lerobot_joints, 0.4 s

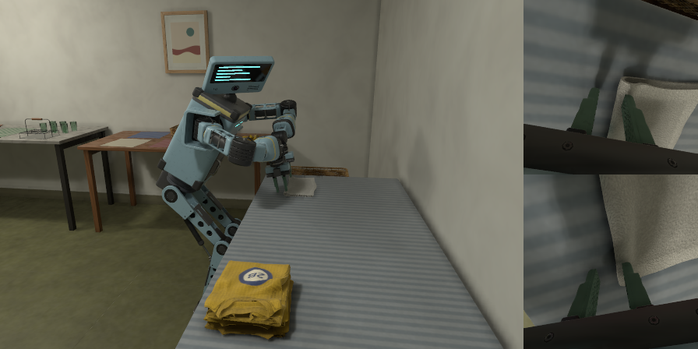R joints 111 52 -97 131 65 -81 -9, 420 -203 808, 20 0 -98, 98 1 20, 30. L joints 126 15 -111 116 -105 72 14, 420 25 808, 20 0 -98, 98 0 20, 30. Torso joints 364. Base. Camera 603 -1878 1388, -16 94 -29, 99 16 -1
{"right_j1.pos": 111.0, "right_j2.pos": 52.3, "right_j3.pos": -96.7, "right_j4.pos": 130.9, "right_j5.pos": 65.2, "right_j6.pos": -81.5, "right_j7.pos": -9.1, "right_grip.pos": 28, "left_j1.pos": 126.4, "left_j2.pos": 15.5, "left_j3.pos": -111.3, "left_j4.pos": 116.0, "left_j5.pos": -105.0, "left_j6.pos": 72.1, "left_j7.pos": 14.0, "left_grip.pos": 28, "t1.pos": 363.8, "forward.pos": 0.0, "left.pos": 0.0, "turn_left.pos": 0.0}

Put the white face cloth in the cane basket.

{"right_j1.pos": 111.0, "right_j2.pos": 52.1, "right_j3.pos": -96.2, "right_j4.pos": 130.5, "right_j5.pos": 68.8, "right_j6.pos": -82.3, "right_j7.pos": -9.9, "right_grip.pos": 28, "left_j1.pos": 126.5, "left_j2.pos": 15.5, "left_j3.pos": -111.0, "left_j4.pos": 115.8, "left_j5.pos": -101.4, "left_j6.pos": 71.6, "left_j7.pos": 12.6, "left_grip.pos": 28, "t1.pos": 364.5, "forward.pos": 0.0, "left.pos": 0.0, "turn_left.pos": 0.0}
